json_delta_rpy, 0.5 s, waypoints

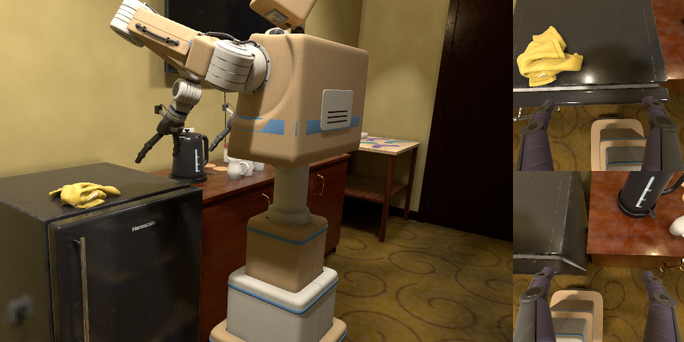R 400 -178 988, 50 0 -86, 0 -100 0, 126, tips 0 -74 146, 0 74 147. L 396 153 989, 50 1 -87, 1 -100 0, 126, tips 0 75 146, 0 -74 147. Base. Camera -544 984 1232, 55 -81 -22, -82 -57 5

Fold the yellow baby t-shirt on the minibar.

{"right": {"position": {"x": 0.1, "y": 0.7, "z": 0.1}}, "left": {"position": {"x": 0.1, "y": 0.7, "z": -0.2}, "rotation": {"roll": 0.1, "pitch": 0.0, "yaw": 0.0}}, "base": {"forward": 6.9, "left": 103.7, "turn_left": 0.0}}
